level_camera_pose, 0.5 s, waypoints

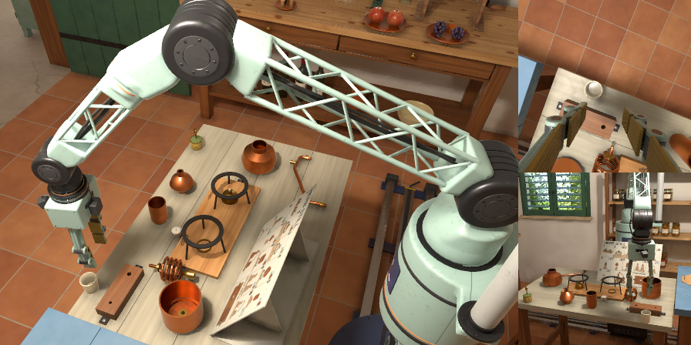R -427 1040 748, 2 100 1, 9 -1 100, 70. Camera 1195, 2 70 72, 100 -3 0
R393760437502600501509499600070

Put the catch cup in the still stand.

R385775429500600500506500600070
